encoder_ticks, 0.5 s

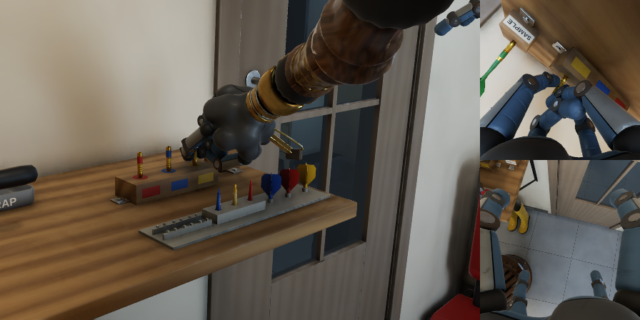R joints 39 -8 -13 117 30 -85 78, 591 -310 250, 56 31 -77, -5 -91 -41, 195, tips 0 -110 179, 109 0 179, 0 109 179, -109 0 179. L joints -3 7 -18 67 -50 -41 69, 755 175 59, 75 29 -59, -57 -17 -81, 0, tips 0 -18 150, 13 0 180, 0 24 110, -14 0 180. Torso joints 742. Base. Camera -262 566 363, 87 -41 -28, -41 -91 4
2489,1956,1897,3382,2388,1083,2938,195,0,-110,179,109,0,179,0,109,179,-109,0,179,2017,2133,1845,2809,1475,1580,2835,0,0,-18,150,13,0,180,0,24,110,-14,0,180,742,0,0,2048

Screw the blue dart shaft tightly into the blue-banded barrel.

2489,1956,1897,3382,2388,1083,2938,195,0,-110,179,109,0,179,0,109,179,-109,0,179,2017,2133,1845,2809,1476,1580,2834,0,0,-22,146,15,0,179,0,25,111,-14,0,180,742,0,0,2048
